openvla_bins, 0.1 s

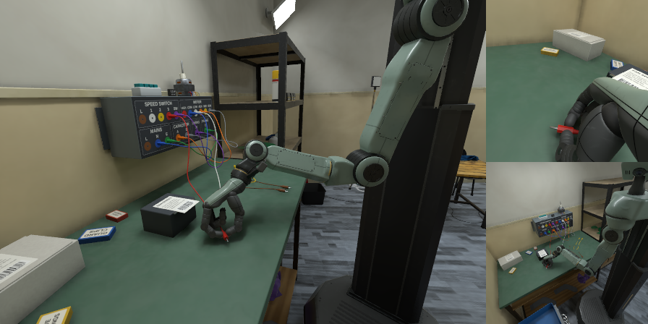R -51 206 592, 13 98 -16, -97 9 -20, 0, tips 22 42 129, 25 67 130, 8 53 79, -13 50 71. Base. Camera 1173, -3 -96 -28

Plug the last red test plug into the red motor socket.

127 113 125 128 130 129 0 128 128 128 128 127 128 128 128 127 128 128 128 128 128 128
